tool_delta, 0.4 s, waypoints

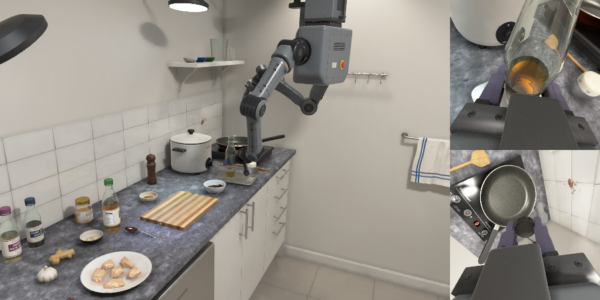R 141 302 2203, -41 85 33, -71 -52 48, 32. L 36 610 1873, -42 45 79, 88 0 47, 60. Base. Camera 708, 0 28 96, 100 -1 0

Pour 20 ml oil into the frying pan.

R500500500500500500468 L511500495500500500490 B500500500
